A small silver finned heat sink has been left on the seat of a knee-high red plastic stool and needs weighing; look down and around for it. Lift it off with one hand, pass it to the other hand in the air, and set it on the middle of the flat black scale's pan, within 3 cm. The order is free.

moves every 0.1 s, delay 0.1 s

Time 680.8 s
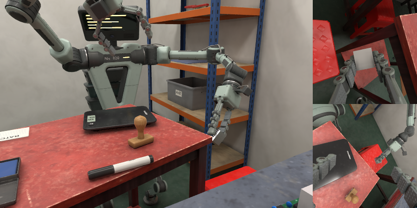C517 R484504417550577539586462465116e390473448 L548570418455567441436430468036e575522539

R514503494511513493500 L496469497494504515500
R514503494511513493500 L495469497494504515500
R514503494511514493500 L494468497493504516500
R514504493512514493500 L493468496493504516500
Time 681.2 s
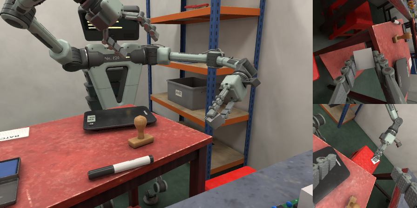C517 R490506415566564539572462442116e386478446 L546556417438549439453414479036e575527539

R514503493512513493500 L493469496494505515500e495516492
R514503494511513493500 L492469496494505515500e493521490
R513503494511513493500 L492469496493504516500e492524488
R513502493511513493500 L491469495493504516500e490523487
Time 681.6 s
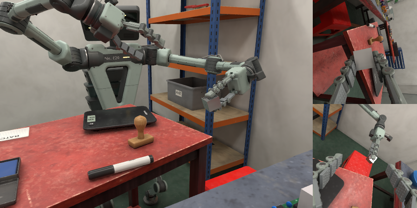C517 R496507412579550535555467423083e382482444 L542542415424527440474404490036e572536535

R514503493511514493500 L490470494494504516500e488522484
R514503493511514493500 L489470493494504516500e485522482
R513503493512513493500 L488471493493504515500e483522481
R513503493512513493500 L486472493493504515500e481522480
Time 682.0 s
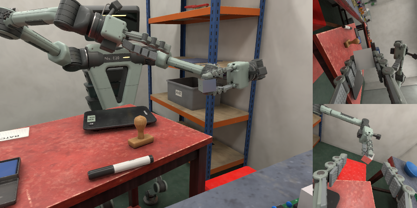C517 R502508408590535525534478409080e378486443 L538529412417502444497400500036e566545527

R513504493511513493500 L485473493494504516500e481519480
R512502494510512493500 L484474492494504514500e481514480
R510503495509511495500 L484477492495503510500e482510481
R507502496506508496500 L487482493497501506500e487506487
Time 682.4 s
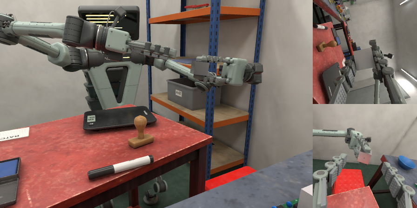C517 R508510405596523512514491402080e376490442 L531517409416481450517402508036e557551518

R504500498503504497500 L492488496499500503500
R502501499502502499500 L496495498
hold
hold
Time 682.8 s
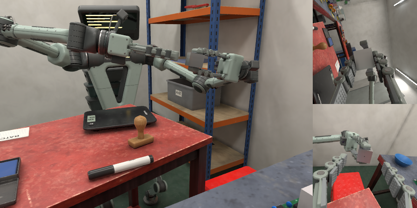C517 R509510405597521508510494401080e375491442 L528514408416478450520402509036e556552517

hold
R504501500
R510502501 L500500500
R518504502
R523505503499499500500e521499496
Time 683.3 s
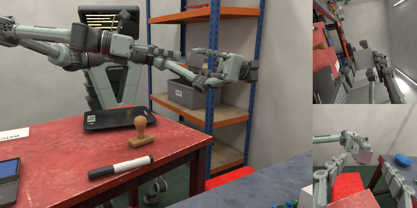C517 R512511405597521509510494401080e379492441 L528514408416478450520402509036e556552517

R524505503
R521504502500500500480
R515503502
R509503501
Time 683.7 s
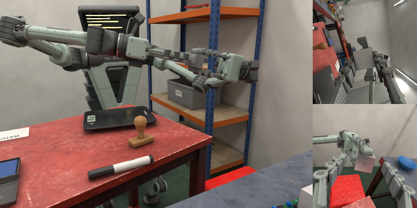C517 R522513406597521510511493401080e387492439 L528514408416478450520402509036e556552517

R504501500
hold
hold
R500500500500500500465
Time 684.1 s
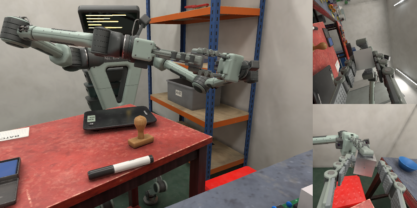C517 R523513406597521509511493401060e388492439 L528514408416478450520402509036e556552517

hold
hold
hold
R500500500
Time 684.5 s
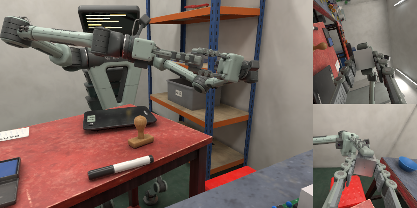C517 R524513406597521509511493401037e388492439 L529514408416478450520402509036e556552517

hold
hold
hold
L500500500500500500516
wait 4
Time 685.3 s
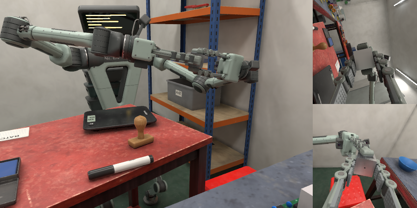C517 R523513406597521509511493401037e388492439 L528514408416478450520402509040e556552517

hold
hold
hold
R497499500 L501500501500500500528
R492498499 L503501502
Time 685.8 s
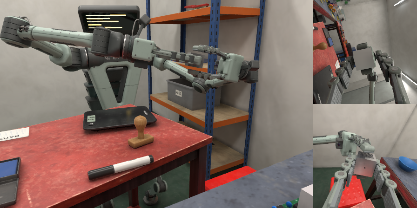C517 R523513406597521509511493401037e388492439 L529514408416478450520402509052e556552517

R483497499500500502500 L507502504
R474496499499500505500 L511503507
R470497502499499509500 L513503509
R471499504499499514500 L514503509
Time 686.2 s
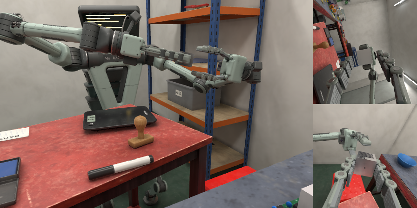C517 R511512407595531509512493401037e380487442 L534516411416478450520402509072e557552519

R473501506498500518500 L512503507
R473502508498500519500 L508502505
R473504508498500518500e497473518 L503500502
R474505509498500518500e497479516 L501500501
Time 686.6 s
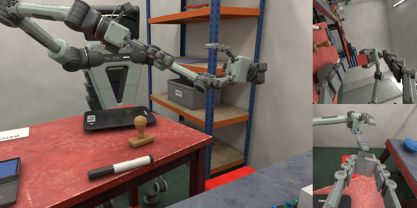C517 R501513410585552508513494401037e378473451 L537516413416478450520402509080e558552520

R474505511498500519500e498481515
R474505512498500519500e500483513
R475508512498500519500e501485511
R476510512498499519500e502488509
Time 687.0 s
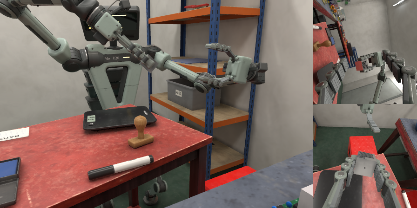C517 R489516415567574506515495401037e376466457 L537516413416478450520402509080e558552520

R477512511498500518500e504491507
R478516510498500518500e506493506
R480519509498500519500e509495502
R483521508498500519500e513497499
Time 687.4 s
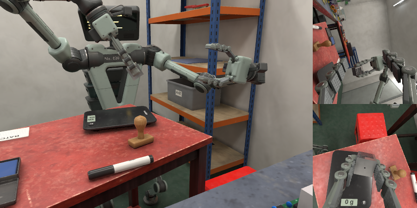C517 R479522419545589504516496401037e378462459 L537516413416478450520402509080e558552520

R486524507499500518500e516498497
R489526506499500518500e520501495
R491526504498500518500e523502493
R494526502498500518500e526504492
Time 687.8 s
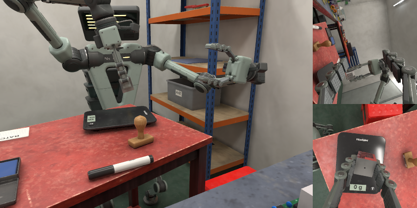C517 R474535422515599501516499401037e386463457 L537516413416478450520402509080e558552520

R496527501498500515500e525508490
R498528501498500512500e519512489
R499523500499500507500e511513489
R500517500e503512491
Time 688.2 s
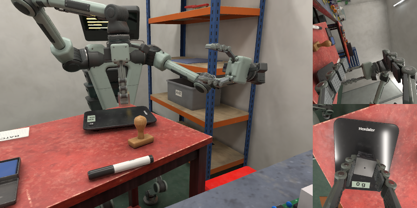C517 R473546422500600500516500401037e395467452 L537517413416478450520402509080e558552520

R500510500e499508494
hold
hold
hold
R499504500
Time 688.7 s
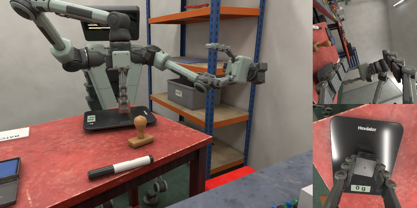C517 R473547422500600500516500401037e394469451 L537516413416478450520402509080e558552520

R497508500e496508494
R497509500e495511492
R498507500e497509494
R499504500e499505497
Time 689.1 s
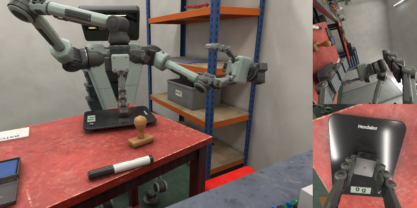C517 R472551422500600500516500401037e393473448 L537517413416478450520402509080e558552520

R500503500500500500515
hold
hold
hold
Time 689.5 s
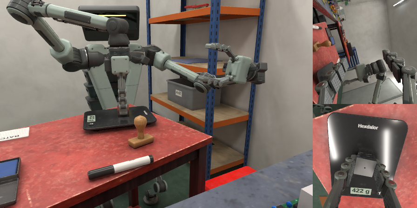C517 R472551422500600500516500401037e393473448 L537516413416478450520402509080e558552520

hold
hold
hold
hold
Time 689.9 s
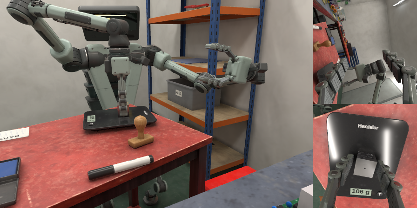C517 R472552422500600500516500401052e393473448 L537516413416478450520402509080e558552520

R500499500500500500538
R500495500
R500488500
R500476500
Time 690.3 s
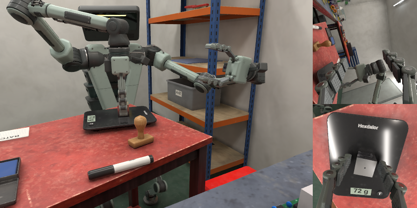C517 R472550422500600500516500401075e392472449 L537516413416478450520402509080e558552520

R500466500
R500462501
R500464500
R500473500e503490507
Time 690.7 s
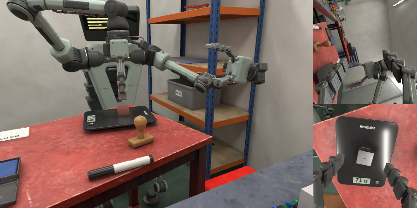C517 R472535422500600500516500401090e392468451 L537516413416478450520402509080e558552520

R500484500
R500493500
hold
hold
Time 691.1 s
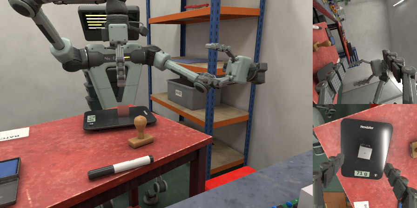C517 R472529422500600500516500401090e392466453 L537516413416478450520402509080e558552520

hold
hold
hold
hold
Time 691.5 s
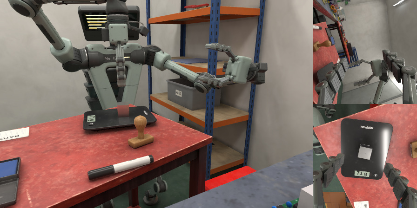C517 R472529422500600500516500401090e392466453 L537516413416478450520402509080e558552520

hold
hold
hold
hold
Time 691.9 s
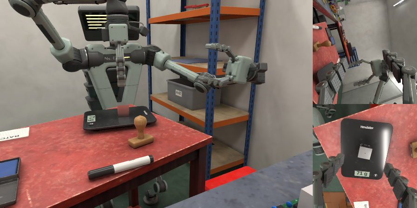C517 R472529422500600500516500401090e392466453 L537516413416478450520402509080e558552520

done
